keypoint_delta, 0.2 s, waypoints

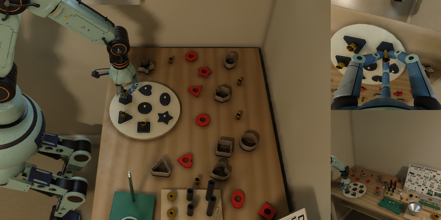R -151 1130 922, 1 100 0, 32 0 95, 13, tips 0 -14 146, 13 7 145, -12 7 146. Base. Camera 1987, 0 80 60, 100 0 0

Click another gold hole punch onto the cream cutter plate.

R499502495506501519498499494t500506497i492495496m508495496
